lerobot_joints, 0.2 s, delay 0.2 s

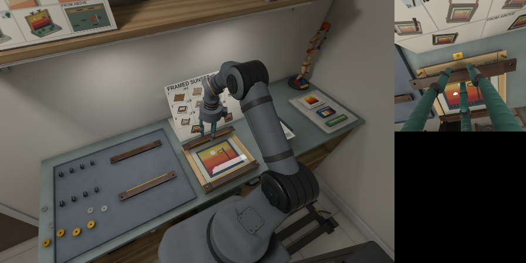R joints 79 -77 52 85 -13 50 133, 521 -175 79, 0 0 -100, 52 -86 0, 48. Torso joints 752. Base. Head -26 50. Camera 9 136 821, 58 -28 -77, -43 -90 0
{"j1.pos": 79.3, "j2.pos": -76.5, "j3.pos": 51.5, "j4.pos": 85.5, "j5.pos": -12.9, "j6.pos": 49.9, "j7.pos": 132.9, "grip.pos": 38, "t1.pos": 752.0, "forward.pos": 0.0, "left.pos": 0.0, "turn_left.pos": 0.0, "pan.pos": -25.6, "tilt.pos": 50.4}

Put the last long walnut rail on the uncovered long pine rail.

{"j1.pos": 77.5, "j2.pos": -74.6, "j3.pos": 53.3, "j4.pos": 83.3, "j5.pos": -13.1, "j6.pos": 50.4, "j7.pos": 132.5, "grip.pos": 30, "t1.pos": 752.0, "forward.pos": 0.0, "left.pos": -0.1, "turn_left.pos": 0.0, "pan.pos": -25.5, "tilt.pos": 50.4}
